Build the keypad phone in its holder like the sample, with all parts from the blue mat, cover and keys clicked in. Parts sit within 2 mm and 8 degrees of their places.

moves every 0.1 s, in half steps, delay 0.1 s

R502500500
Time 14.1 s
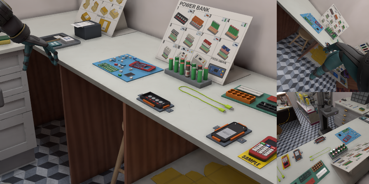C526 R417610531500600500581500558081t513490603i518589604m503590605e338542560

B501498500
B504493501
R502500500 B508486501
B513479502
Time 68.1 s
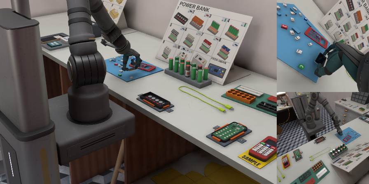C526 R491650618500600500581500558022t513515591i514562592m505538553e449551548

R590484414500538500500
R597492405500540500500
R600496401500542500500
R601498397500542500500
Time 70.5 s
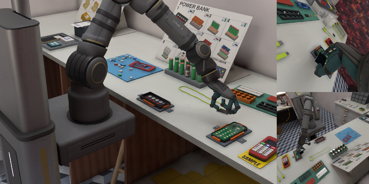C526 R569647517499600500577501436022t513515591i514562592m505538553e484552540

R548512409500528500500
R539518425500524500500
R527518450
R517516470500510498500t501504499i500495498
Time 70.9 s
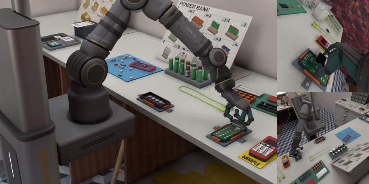C526 R576649503499600500566501425022t513515591i514562592m505538553e494557537

hold
hold
hold
hold
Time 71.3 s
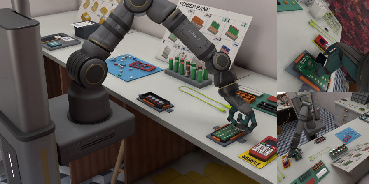C526 R578651500500600501563501423022t514515591i514562592m505538553e497559536

hold
hold
hold
R498500502
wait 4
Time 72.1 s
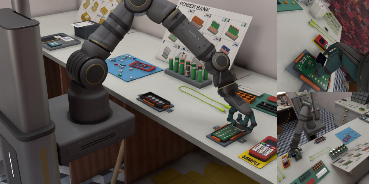C526 R577651500500600501564501423022t514515591i514562592m505538553e497559537

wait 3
R498504510503500496500
R497506520503498492500
R495510530506498491500
R493510531506498489500
R495510532506498487500
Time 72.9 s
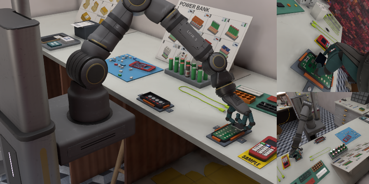C526 R577652504503600502564500423022t514515591i514562592m505538553e496559538

R495512530506498487500
R496514522506498491500
R498516512
R501512506
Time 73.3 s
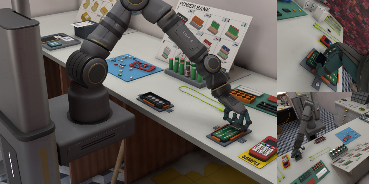C526 R576654508509599506565498424022t514515591i514562592m505538553e494559541

R502508502
hold
R500504500t499504499
R498502500
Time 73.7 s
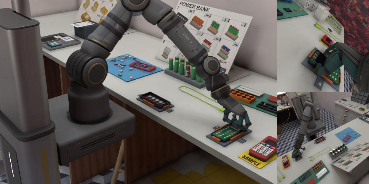C526 R577655508510599506565498424022t514515591i514562592m505538553e495560542

R496502499
R496500501
R496500501
R496500501499500504500
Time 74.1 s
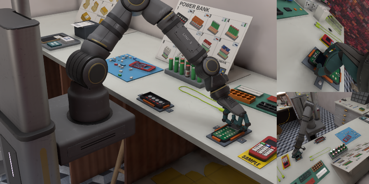C526 R576656508510599506565498424022t514515591i514562592m505538553e495560542

R498500500499500506500
R500500500500500510500
R502500500500500510500
R504500499
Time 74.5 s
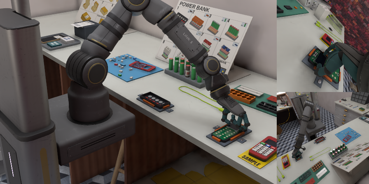C526 R575656508506600506565500424022t514515591i514562592m505538553e495560541

hold
hold
R502500500
hold
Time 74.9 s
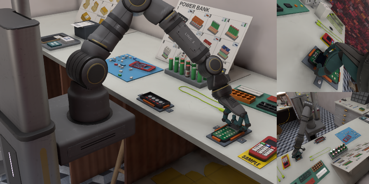C526 R576656508504600506565502424022t514515591i514562592m505538553e496560540

hold
Rt500502499i501498499
R500500500t500500499i500499500
Rt500499500i500501500
Rt500498500i500502500
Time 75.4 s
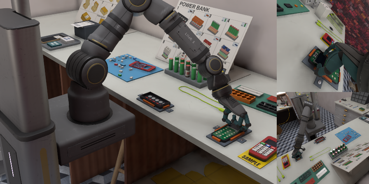C526 R576656508504600506565502424023t514515590i514563592m505538553e496560540

Rt500497500i500503500
Rt499497500i499504500m500499504
Rm500499506
Rm500499506
